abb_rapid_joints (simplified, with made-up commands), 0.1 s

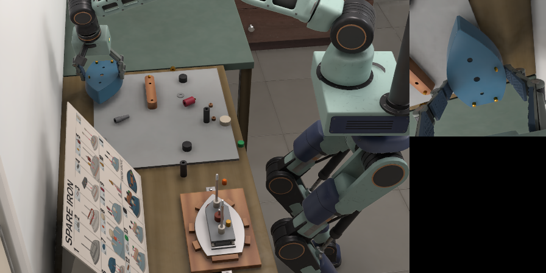R joints 15 71 31 41 -47 79 -80, 700 -140 844, -6 -29 -95, 100 -1 -6, 100. Torso joints 321. Base. Camera 419 1419 1988, -1 -75 -66, -100 1 1
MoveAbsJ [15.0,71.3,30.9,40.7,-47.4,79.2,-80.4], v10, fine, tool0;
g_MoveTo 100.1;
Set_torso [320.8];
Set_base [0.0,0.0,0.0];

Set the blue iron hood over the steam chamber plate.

MoveAbsJ [15.8,66.0,31.0,49.5,-44.7,77.3,-68.8], v400, fine, tool0;
g_MoveTo 88.8;
Set_base [-0.1,0.0,0.0];
